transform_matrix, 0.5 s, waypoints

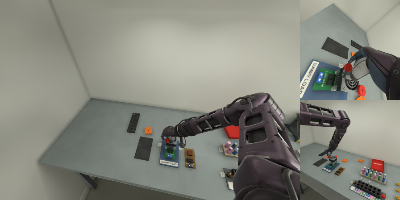R 446 -285 107, 1 0 -100, 81 58 1, 18, tips 13 18 105, 13 61 105, 5 37 62, -8 34 55, -18 33 49. Base. Camera 127 -38 758, 69 -30 -66, -41 -91 0
matrix: -0.580 0.814 0.007 0.446 0.814 0.580 0.000 -0.285 -0.004 0.005 -1.000 0.107; gripper: 0.018; thumb: 0.013 0.018 0.105; index: 0.013 0.061 0.105; middle: 0.005 0.037 0.062; ring: -0.008 0.034 0.055; little: -0.018 0.033 0.049
base: 0.000 0.000 0.000

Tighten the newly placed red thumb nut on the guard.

matrix: -0.973 -0.229 0.001 0.447 -0.229 0.973 -0.001 -0.286 -0.001 -0.001 -1.000 0.107; gripper: 0.010; thumb: 0.013 0.024 0.105; index: 0.013 0.056 0.105; little: -0.018 0.034 0.049
